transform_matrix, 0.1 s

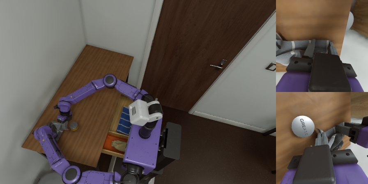R 603 -25 169, 1 45 -89, 17 88 45, 3. L 636 98 134, 0 0 -100, 27 96 0, 46. Base. Camera 138 354 1365, 1 -58 -82, -97 -21 14
right matrix: -0.985 0.174 0.007 0.603 0.158 0.877 0.454 -0.025 0.073 0.448 -0.891 0.169; gripper: 0.003
left matrix: -0.963 0.270 0.000 0.636 0.270 0.963 -0.003 0.098 0.000 -0.003 -1.000 0.134; gripper: 0.046
base: 0.000 0.000 0.000

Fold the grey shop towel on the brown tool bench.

right matrix: -0.985 0.175 0.007 0.603 0.159 0.876 0.455 -0.025 0.074 0.449 -0.890 0.169; gripper: 0.001
left matrix: -0.963 0.270 0.000 0.636 0.270 0.963 -0.004 0.097 -0.001 -0.004 -1.000 0.133; gripper: 0.042
